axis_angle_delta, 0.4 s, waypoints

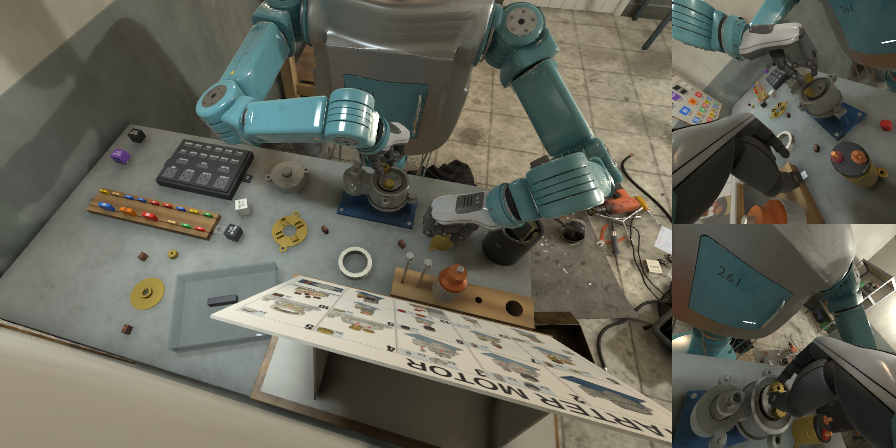R 379 45 140, -2 1 -100, -79 61 2, 6, tips 15 32 124, 16 61 125, 7 45 62. L 513 177 134, 0 1 -100, 2 100 0, 14, tips 15 -26 124, 15 -68 125, 7 -43 74. Base. Camera 847 83 668, -49 -16 -85, -26 97 -4

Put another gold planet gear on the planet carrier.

right position: 0.0 0.1 -0.2; rotation: 0.55 -0.83 -0.06 0.7; gripper: 0.0; thumb: 0.2 1.3 -0.4; index: 0.2 -1.2 -0.4; middle: 0.0 0.0 0.0
left position: 0.0 0.0 0.0; gripper: 1.4; thumb: 0.0 0.0 0.0; index: 0.0 0.0 0.0; middle: -0.1 0.0 -0.1
